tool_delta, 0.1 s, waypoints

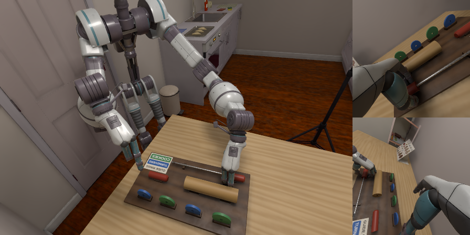R -214 498 423, 0 100 0, 55 0 -83, 85, tips 21 -14 152, 22 129 153, 9 55 93. L 150 742 467, 4 100 -1, 34 -1 94, 40, tips 22 -28 153, 30 -88 154, 6 -88 154. Base. Camera 773, -7 64 77, 99 11 0

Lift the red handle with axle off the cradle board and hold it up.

R500500500t500500500i500500500m500499500 L500501503500500499499t500500500i500500501m500500500 B500500501
